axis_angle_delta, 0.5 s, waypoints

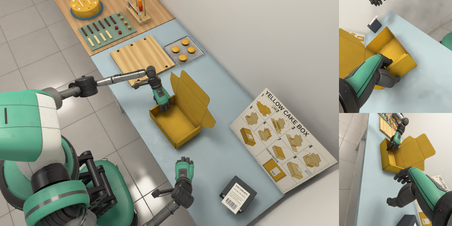R 510 -258 910, 22 5 -97, 42 90 14, 62, tips 15 8 125, 21 85 126, 4 85 125, -13 86 122, -28 90 109. L 600 144 798, -1 0 -100, -8 100 0, 9, tips 16 -38 124, 21 -63 125, 4 -62 124, -12 -61 120, -27 -61 108. Base. Camera 330 -482 1965, 22 43 -88, 88 -47 -1

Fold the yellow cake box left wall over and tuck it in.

right position: 0.0 0.0 0.0; rotation: -0.98 -0.19 -0.05 0.1; gripper: 6.2; thumb: 0.0 0.1 0.0; little: 0.0 -0.1 0.0
left position: 0.0 0.0 0.3; gripper: 3.1; thumb: -0.1 1.4 0.1; index: 0.0 -0.8 0.1; middle: 0.0 -0.7 0.0; ring: 0.0 -0.9 0.1; little: 0.0 -1.1 0.1
base: 0.0 0.0 0.0
